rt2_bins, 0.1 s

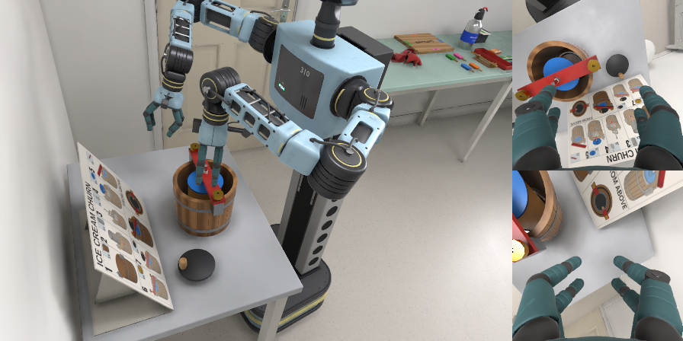R 453 -194 234, 30 3 -95, 79 -56 23, 43, tips 18 -29 131, 19 29 131, -19 29 131, -19 -28 130. L 443 97 313, 8 0 -100, 53 85 4, 112, tips 19 65 131, 19 -65 131, -19 -65 131, -19 64 131. Base. Camera 797 737 952, -47 -59 -66, -84 53 12

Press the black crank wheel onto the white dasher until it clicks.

0 129 127 127 128 128 128 158 128 128 128 128 128 128 128 128 128 128 128 128 136 125 122 126 126 158 0 128 128 128 128 128 128 128 128 128 128 128 128 128 128 128
